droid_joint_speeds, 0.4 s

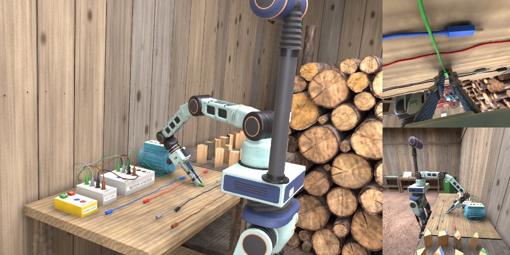R joints 23 81 -3 48 -18 90 -24, 433 -286 24, -69 -7 -72, 11 -99 -1, 13. Torso joints 427. Base. Camera -438 1335 646, 49 -85 -19, -86 -51 6

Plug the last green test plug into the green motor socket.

[0.06, -0.60, 0.03, 0.61, 0.06, -0.25, 0.02, 0.95, 0.000, 0.000, 0.000, 0.000]
